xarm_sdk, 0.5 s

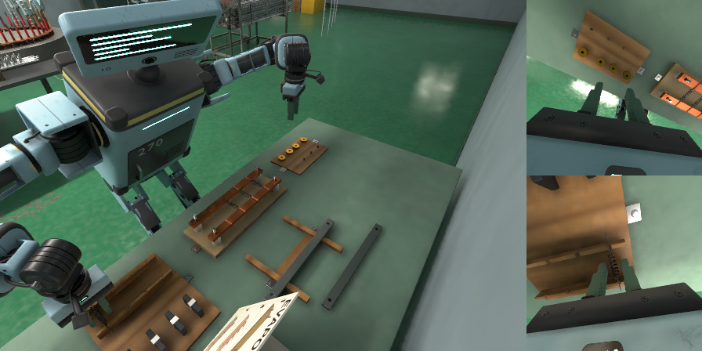R 399 -432 25, 0 0 -100, -1 -100 0, 26. L 384 375 185, 0 0 -100, 25 -97 0, 40. Base. Camera 879 -412 674, -48 59 -65, 78 62 -2
right.set_servo_cartesian([399.3, -432.3, 25.3, -179.9, 0.1, -0.4])
right.set_gripper_position(204)
left.set_servo_cartesian([384.1, 375.3, 184.6, 179.9, 0.1, 14.7])
left.set_gripper_position(311)
base.move(0.0, 0.0, 0.0)

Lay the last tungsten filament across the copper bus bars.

right.set_servo_cartesian([399.5, -432.6, 25.0, -179.9, 0.0, -0.4])
right.set_gripper_position(72)
left.set_servo_cartesian([384.0, 375.4, 184.4, 179.9, 0.1, 14.8])
